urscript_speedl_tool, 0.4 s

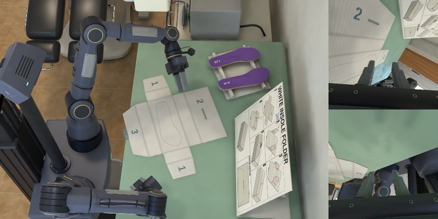R -178 1525 666, -35 71 61, -76 16 -63, 36. L -4 1488 1066, 22 49 -84, 43 -83 -37, 35. Base. Camera 1602, -4 84 54, 100 5 0

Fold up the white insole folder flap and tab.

speedl(in_tool([-0.088, -0.082, 0.095, -0.65, 0.11, -1.43]), a=5) # right
rq_move(234) # right
speedl(in_tool([0.089, -0.019, 0.034, 0.29, 0.07, 1.21]), a=5) # left
rq_move(234) # left
set_base([0.000, 0.000, 0.000])
